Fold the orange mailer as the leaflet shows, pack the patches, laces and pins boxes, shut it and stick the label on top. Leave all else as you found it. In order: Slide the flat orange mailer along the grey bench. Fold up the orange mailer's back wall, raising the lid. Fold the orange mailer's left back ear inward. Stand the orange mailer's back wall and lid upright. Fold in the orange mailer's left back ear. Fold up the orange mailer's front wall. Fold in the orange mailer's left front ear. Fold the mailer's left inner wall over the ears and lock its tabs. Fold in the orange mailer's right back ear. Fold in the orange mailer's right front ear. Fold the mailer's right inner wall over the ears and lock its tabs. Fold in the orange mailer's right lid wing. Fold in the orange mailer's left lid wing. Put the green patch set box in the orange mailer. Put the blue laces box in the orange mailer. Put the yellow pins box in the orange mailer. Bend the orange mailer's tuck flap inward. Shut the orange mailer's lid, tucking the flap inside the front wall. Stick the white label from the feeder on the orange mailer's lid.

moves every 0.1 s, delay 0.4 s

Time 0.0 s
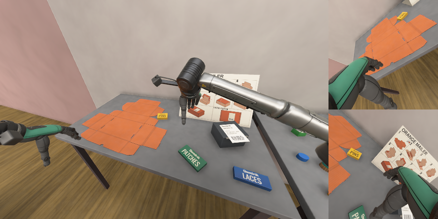C532 R518566350500600500525500597096t515488623i521606624m504606625r487607622l472604602e580539277 L398581319501600499475499403096t515512623i521394624m504394625r487393622l472396602e391584232 E515521

hold
B500502500
B500506500
B499512499
B499518498
B499524498
B499529498
B498535498
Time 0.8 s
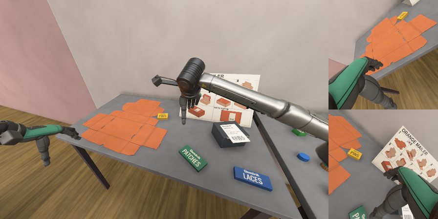C532 R518566350500600500525500597096t515488623i521606624m504606625r487607622l472604602e580539277 L398581319500600499475499403096t515512623i521394624m504394625r487393622l472396602e390584232 E515521

L499500500 B498540497
B497545496
B497549496
B497552496
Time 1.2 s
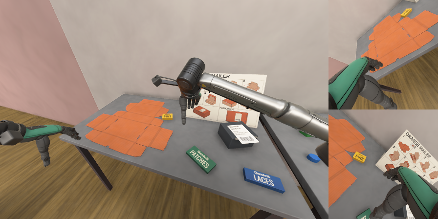C532 R518566350500600500525500597096t515488623i521606624m504606625r487607622l472604602e582539277 L398581319500600499475499403096t515512623i521394624m504394625r487393622l472396602e392584231 E515521

B498555496
B497558496
B497561495
B497562495
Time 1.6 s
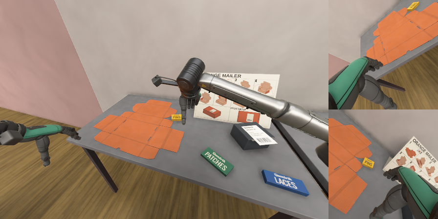C532 R518566350500600500525500597096t515488623i521606624m504606625r487607622l472604602e583539277 L398581319500600499475499403096t515512623i521394624m504394625r487393622l472396602e393584231 E515521

B497563495
B497563496
B497562495
B497561495
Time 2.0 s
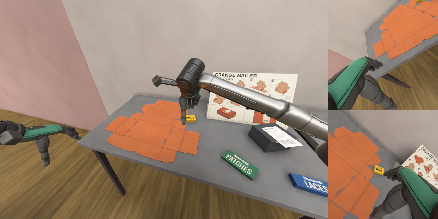C532 R518566350500600500525500597096t515488623i521606624m504606625r487607622l472604602e583539277 L398581319501600499475499403096t515512623i521394624m504394625r487393622l472396602e394584231 E515521

B497560495
B497558496
B497555496
B497551496
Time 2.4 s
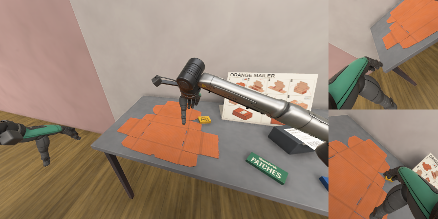C532 R518566350500600500525500597096t515488623i521606624m504606625r487607622l472604602e583539277 L398581319501600499475499403096t515512623i521394624m504394625r487393622l472396602e394584231 E515521

B497547497
B498543497
B498539497
B498534497
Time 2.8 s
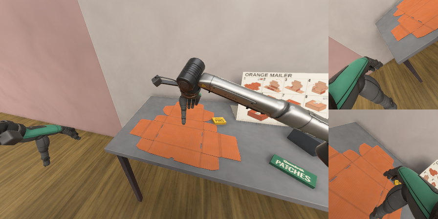C532 R518566350500600500525500597096t515488623i521606624m504606625r487607622l472604602e583539277 L398581319501600499475499403096t515512623i521394624m504394625r487393622l472396602e394584231 E515521

B498528498
B499522498
R502499499 B499516499
B500511499
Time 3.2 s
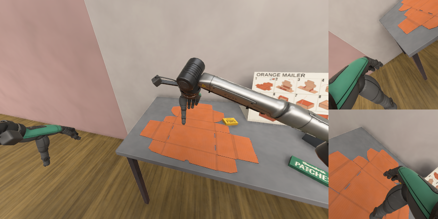C532 R518566350500600500525500597096t515488623i521606624m504606625r487607622l472604602e582539277 L398581319501600499475499403096t515512623i521394624m504394625r487393622l472396602e393584231 E515521

hold
hold
hold
hold
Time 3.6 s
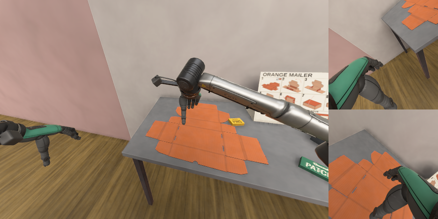C532 R518566350500600500525500597096t515488623i521606624m504606625r487607622l472604602e581539277 L398581319501600499475499403096t515512623i521394624m504394625r487393622l472396602e392584232 E515521

hold
hold
hold
hold
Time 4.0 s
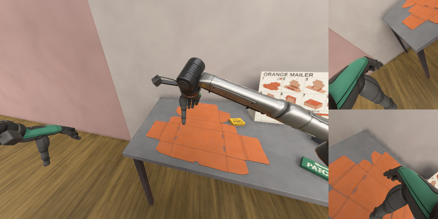C532 R518566350500600500525500597096t515488623i521606624m504606625r487607622l472604602e580539277 L398581319501600499475499403096t515512623i521394624m504394625r487393622l472396602e390584232 E515521

E499502
E487518
E468545
E449572
E442583
E451571
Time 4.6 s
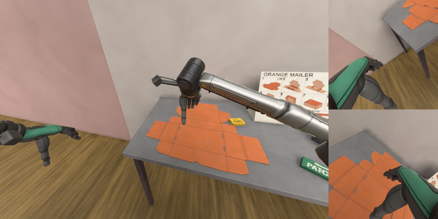C532 R518566350500600500525500597096t515488623i521606624m504606625r487607622l472604602e580539277 L398581319501600499475499403096t515512623i521394624m504394625r487393622l472396602e391584232 E515521

hold
hold
hold
hold
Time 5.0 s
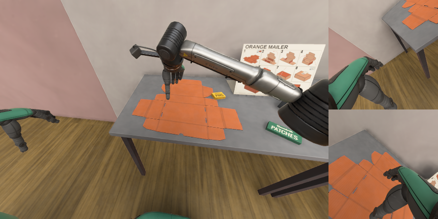C545 R499562354500600500509500600096t515488623i521606624m504606625r487607622l472604602e572535292 L385577304501600499490499400096t515512623i521394624m504394625r487393622l472396602e392579217 E506534

hold
hold
hold
R500496499e502491499 L500497500
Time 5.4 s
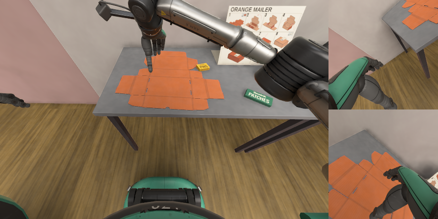C554 R486559355500600500499500600096t515488623i521606624m504606625r487607622l472604602e565532301 L378574295501600499501499400096t515512623i521394624m504394625r487393622l472396602e393577208 E500543

R500488499501500500500e504472497 L500490499e502495503
R500479499e504455493 L500481499501500500500e503489504
R501476499e503451490 L500477499e503483503
R501481499e501459491 L500481499e503483502
R500491501499500500500e500471494 L500490500499500500500e503489502
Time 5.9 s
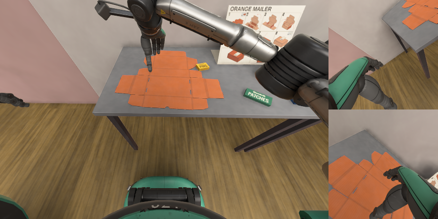C554 R486559355500600500499500600096t515488623i521606624m504606625r487607622l472604602e565532301 L378574295501600499501499400096t515512623i521394624m504394625r487393622l472396602e393577208 E500543

R500501502e500486497 Le502497502
hold
hold
hold
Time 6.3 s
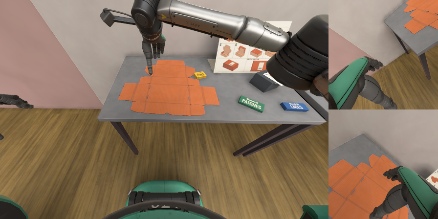C552 R486560360500600501499499600096t515488623i521606624m504606625r487607622l472604602e566524303 L378575299501600500501500400096t515512623i521394624m504394625r487393622l472396602e394581215 E500543

hold
Lt504498501i500498499
Lt531479502i501490496m500493499r500498499
Lt555449491i503474485m500482496r499488496l498496498
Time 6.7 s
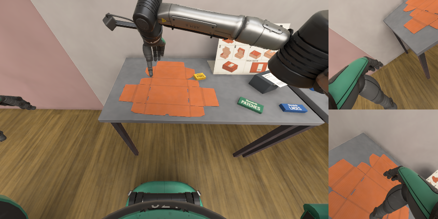C552 R486561360500600500499500600096t515488623i521606624m504606625r487607622l472604602e566521302 L378576299501600499501499400096t515512623i521394624m504394625r487393622l472396602e395581215 E500543

Lt552423470i505467478m500469489r497480491l494491493
Lt517414455i504474478m500469485r496469480l491485487
Lt488436462i503484484m500475483r496477483l491485485
Lt479466480i501494493r498487489l494490489
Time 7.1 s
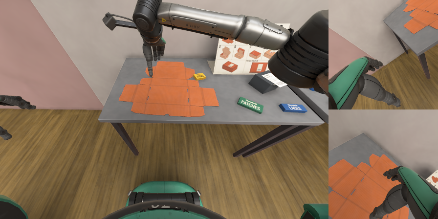C552 R486561360500600500499500600096t515488623i521606624m504606625r487607622l472604602e566521302 L378576299501600500501500400096t526507625i521393624m504392625r487393621l472396602e395581215 E500543

L500500500t486487494i501497496m501493493r499494494
Lt492495498i500499499l498497496
Rt504502501i500502499 Li500499499m500498498
Rt531521502i501510496m500507499r500502499 Lt497498499i500499498
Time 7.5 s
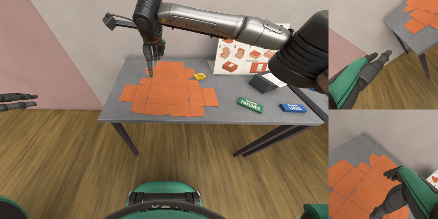C552 R486561360500600500499500600096t515488623i521606624m504606625r487607622l472604602e566521302 L378576299501600500501499400035t567405579i526359600m504351607r483359602l463382591e395581215 E500543

Rt555551491i503526485m500518496r499512496l498504498 Li500499498
Rt553577470i505533478m500531489r497520491l494509493 Li500498497
Rt517586455i504526478m500531485r496531480l491515487 Lt500500499
Rt488565462i503516484m501522486r496523483l491515485 Lt501500499
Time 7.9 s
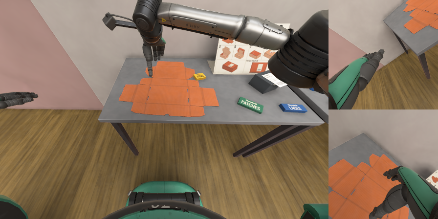C552 R486561360500600500499500600096t519490624i521606624m504607625r487607622l472604602e566521302 L378576299501600499501499400030t556397576i526358600m504347602r482355598l461380589e395581215 E500543

Rt479534480i501506493m501511491r498513489l494510489 Lt500500499
Rt485512494i501503496m500508492r499506494
Rt491505499i500501499l498503496
R500500500500500501500t495503499i500501499
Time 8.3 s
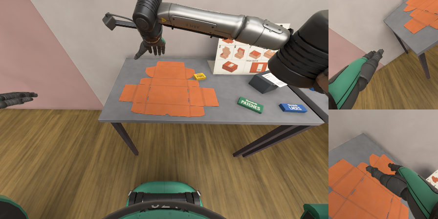C552 R486561360500600500499500600045t577581587i526638603m504642612r484635607l465614595e566521302 L378576299501600499501499400030t555396574i526357597m504346602r482355598l461380589e395581215 E500543

R498501498499500503500i500501498 Lt500500501
R493502496496501507500t499501499i500501498
R487504492493502512500i500502497
R480505490490503518500e502509501
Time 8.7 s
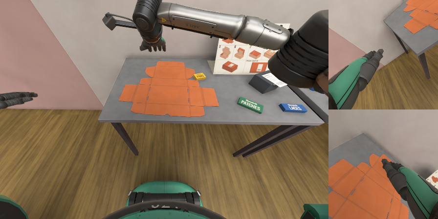C552 R486561360500600500499500600029t557602576i526641600m504653603r482645598l461619589e566521302 L378576299501600499501499400030t555396574i526357597m504346602r482355598l461380589e395581215 E500543

R475504486487504523500e505511500
R471499484483507529500e507515500
R469494483479509534500e509520499
R468488483475511538500e510523498
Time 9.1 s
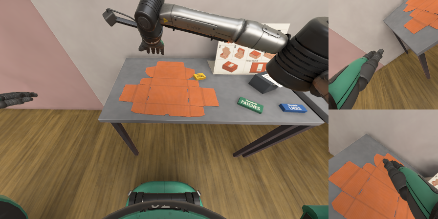C552 R482563358488599493500507600029t555604575i526643597m504653602r482645598l461620589e566523302 L378576299501600499501499400030t556396575i526357597m504346602r482355598l461380589e395581215 E500543

R470480482472512539500e510523497
R473478480468513538500e511523497
R477478478465512535500e511521496
R481479477463510533500e511519495
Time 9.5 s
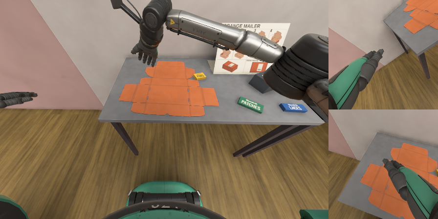C552 R470562351453585475502529596029t555604575i526643597m504653602r482645598l461620589e569529302 L378576299501600499501499400030t555396575i526357597m504346602r482355598l461380589e395581215 E500543

R486476480460510531500e512517494
R491475484456511530500e512518494
R497474492452513530500e512518493
R502475501449514529500e513518492
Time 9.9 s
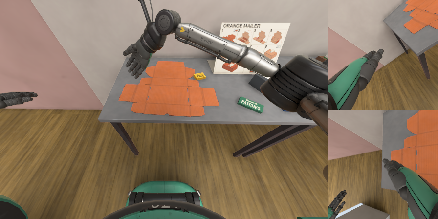C552 R456550341413527460490571570029t555604575i526643597m504653602r482645598l461620589e573538301 L378576299501600499501499400030t555396575i526357597m504346602r482355598l461380589e395581215 E500543

R508479509446514528500e513519491
R514487517443514527500e513520490
R520495526441515526500e513518489
R527502537441518525500e512516489
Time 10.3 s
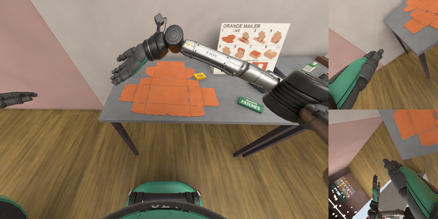C552 R452539336407473473466590528029t555604575i526643597m504653602r482645598l461620589e578544298 L378576299501600499501499400030t555396575i526357597m504346602r482355598l461380589e395581215 E500543

R536507551443524525500e512514489
R546514561445529523500
R552527559446531520500
R555541549447530518500e510508491
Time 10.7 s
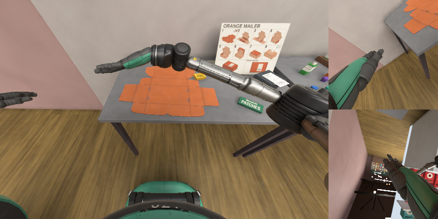C552 R458531345425441529434569470029t555604575i526643597m504653602r482645598l461620589e583551295 L378576299501600500501500400030t555396575i526357597m504346602r482355597l461380589e395581215 E500543

R555554535447529515500e509510491
R551563518447527512500e509508491
R548564502449525510500e510505492
R547559490452523509500e511503491
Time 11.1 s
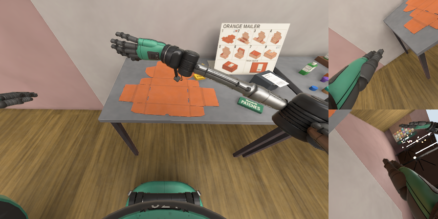C552 R476539370464472589407514466029t555604575i526643597m504653602r482645598l461620589e588555291 L378576299501600500501500400030t555396575i526357597m504346602r482355597l461380589e395581215 E500543

R552546486455523510500e515500490
R559528486459524511500
R562514485464524511500
R558504483469522511500
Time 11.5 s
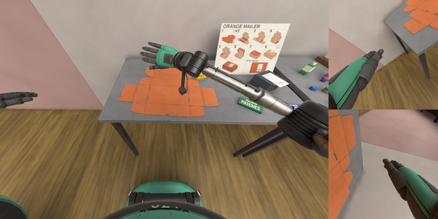C552 R501569379502548588402485511029t555604575i526643597m504653602r482645598l461620589e592558287 L378576299501600499501499400030t555396575i526357597m504346602r482355597l461380589e395581215 E500543

R550498480472520510500
R542495479475517509500
R534493480479514508500
R527492482483511507500
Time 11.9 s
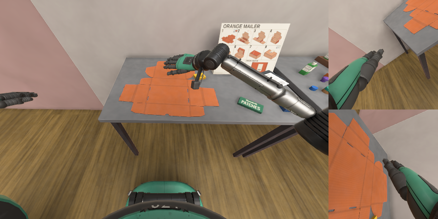C552 R525582372514588545414488550029t555604575i526643597m504653602r482645598l461620589e599556283 L378576299501600499501499400030t555396575i526357597m504346602r482355597l461380589e395581215 E500543

R521492484486509505500
R515494487489507504500
R510495491493505503500
R506497495496502501500
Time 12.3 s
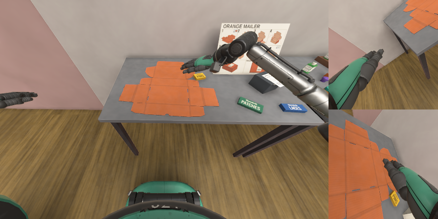C552 R540581363509599514427497569029t555604575i526643597m504653602r482645598l461620589e607553278 L378576299501600500501500400030t555396575i526357597m504346602r482355597l461380589e395581215 E500543

hold
hold
R500504500500500500500 L503501502500501500500
R500523500 L518506512500505500500
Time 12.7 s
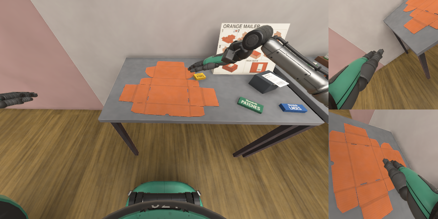C552 R547578357503600497435504576029t555604575i526643597m504653602r482645598l461620589e610551275 L378576299501600500501499400030t555396575i526357597m504346602r482355597l461380589e395581215 E500543

R500544500 L535511524500509501500
R500556500 L545515531499511501500
R500557500 L547515532499511500500
R500552499 L546516531500511500500
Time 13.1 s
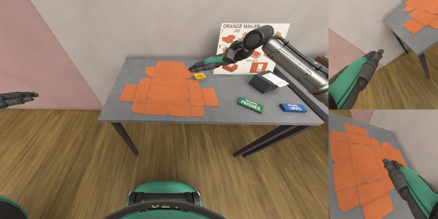C552 R548578357503600496435505576029t555604575i526643597m504653602r482645598l461620589e610551275 L378577299501600499500499400030t555396575i526357597m504346602r482355597l461380589e395581215 E500543

R500546499 L545515530500512500500
R500537499 L545516530500512500500
R500529499 L545515531500512500500
R500521500 L546516532500511499500e499498533
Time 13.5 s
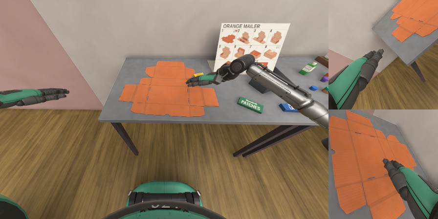C552 R547601356503600496435505576029t555604575i526643597m504653602r482645598l461620589e610557272 L396583312500600498485498401030t555396575i526357597m504346602r482355597l461380589e392580220 E500543

R500516500 L545515532500511499500e505501536
R500514500 L545515532500511500500e511505538
R501514499 L545515532501512500500
R501513499m500498503 L546516532500512500500
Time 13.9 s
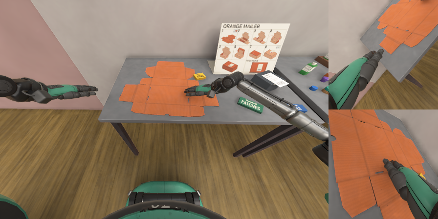C552 R547615356503600496435505576029t555604575i526643597m504653602r482645598l461620589e608563270 L412588324498600497470497405030t555396575i526357597m504347602r482355597l461380589e389577230 E500543

Rm500498503 L545516533500512500500
Rm500496505 L545516534500511500500
Rm500495506r500498502 L545516534500511500500
Ri500498502m500495507 L545516533500512500500
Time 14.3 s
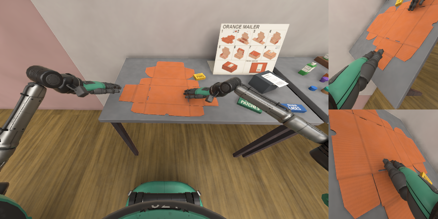C551 R547620357502600498435502576031t555604575i526644596m504657597r482646597l461620589e607565270 L431595337498600496455496411030t555396575i526357597m504347602r482355597l461380589e393578246 E500543

Rm500494507r500498503 L543517532501511500500
Ri501498503m500493509r500498503 L533522524501508499500
Rm500492509 L521527516501505499500
Ri500498503m500492510r500499501 L509528508
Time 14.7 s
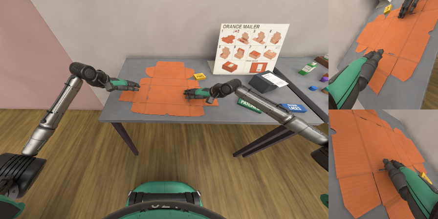C551 R547620357501600500435500576032t555604575i527645595m504658596r482646596l461620589e608565269 L451602352496600495439494421030t555396575i526357597m504347602r482355597l461380589e403580262 E500543

Ri500499501m500491511r499499501 L503526503500501500500
Rm500490511r499499500 L500521501
Rm500491510r499499501 L500517501
Ri500498502m500491510r500498502 L500515501
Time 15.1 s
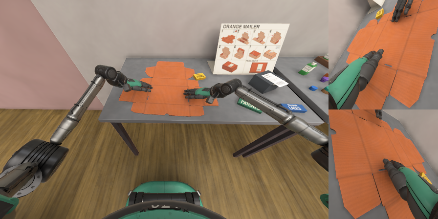C551 R547620357500600500435500576031t555604575i527644597m505657598r483646597l461620589e608565269 L463611360496600496431494428030t555396575i526357597m504347602r482355597l461380589e414581272 E500543

Rm500488512 L500515501
Rm500488513r500498502 L500513500
Rm500487513
Rl500503497 Li500501501m500504505r500501501
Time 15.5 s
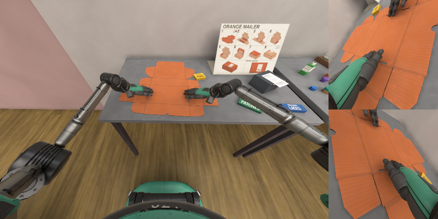C551 R547620357500600500435500576031t555604575i527644597m505657598r482645597l461620589e608565269 L463619361496600497431495428030t555396575i526357597m504345600r482355597l461380589e415583271 E500543

Rm501487514 Lm500505506
Lm500505507r500501500
R500510499i501500500m501486514l499502498 L499509500496499503500i501501502m500506507r500501501
R497512500495498497500m501486514l499502497 L497510499m500507508r500502502
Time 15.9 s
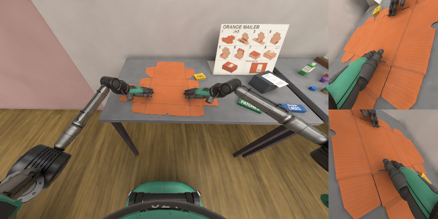C551 R547620358500600500436500576030t555604575i526643597m504656599r482644598l461620589e608565269 L464621361498600500431498428032t555396575i526356596m504343597r482354596l461380589e415584269 E500543

R495512500495497496500m501485515 L495510496495498503500i500502503
R493512498494496496500l500499500 L493510493495497503500i500501501m500508509
R492511492r501500500 L491509487495497503500i500502502m500511512
R491511484493496496500i500501499m505486514r500501499 L490509482495497503500i501503504m500512514l500497497
